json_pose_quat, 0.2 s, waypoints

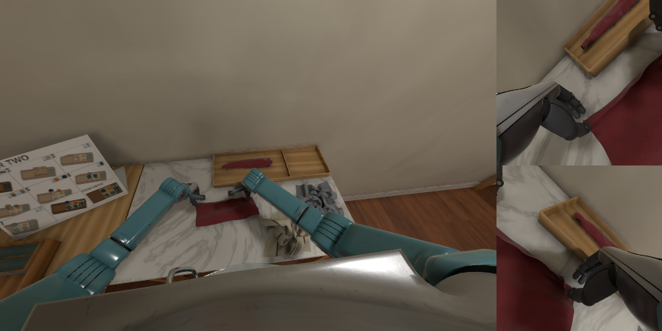R 452 -53 873, -21 1 -98, 98 -1 -21, 19, tips 15 30 124, 21 64 125, 4 64 125. L 450 182 873, -21 0 -98, -98 1 21, 20, tips 15 -30 124, 21 -64 125, 4 -64 125. Base. Camera 94 -9 1563, 60 -8 -79, -13 -99 0
{"right": {"position": [0.452, -0.053, 0.873], "rotation": [0.075, -0.707, -0.699, 0.072], "gripper": 0.019, "thumb": [0.015, 0.030, 0.124], "index": [0.021, 0.064, 0.125], "middle": [0.004, 0.064, 0.125]}, "left": {"position": [0.450, 0.182, 0.873], "rotation": [0.074, 0.698, -0.709, -0.072], "gripper": 0.020, "thumb": [0.015, -0.030, 0.124], "index": [0.021, -0.064, 0.125], "middle": [0.004, -0.064, 0.125]}, "base": [0.000, 0.000, 0.000]}

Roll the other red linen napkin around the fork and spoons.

{"right": {"position": [0.445, -0.059, 0.882], "rotation": [0.061, -0.709, -0.700, 0.061], "gripper": 0.024, "thumb": [0.015, 0.028, 0.124], "index": [0.021, 0.066, 0.125], "middle": [0.004, 0.066, 0.125]}, "left": {"position": [0.444, 0.184, 0.881], "rotation": [0.063, 0.699, -0.710, -0.058], "gripper": 0.024, "thumb": [0.015, -0.028, 0.124], "index": [0.021, -0.065, 0.125], "middle": [0.004, -0.066, 0.125]}}
